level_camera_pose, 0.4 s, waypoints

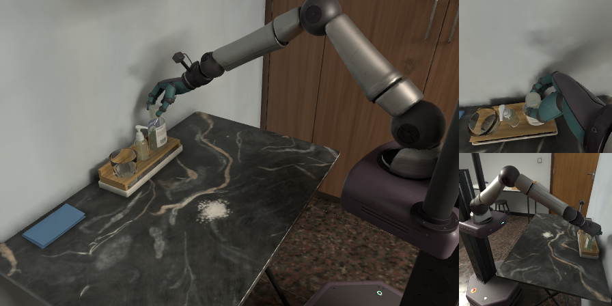R -238 562 1119, -52 75 -42, -63 -1 77, 28, tips 15 22 125, 24 64 125, 6 66 126, -10 42 56, -22 41 51. Base. Camera 1483, 0 54 84, 100 0 0
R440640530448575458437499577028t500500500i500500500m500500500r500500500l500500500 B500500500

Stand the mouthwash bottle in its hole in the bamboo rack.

R440644530448575458437499577014t501524493i499491498m499488496l500501499 B499500500
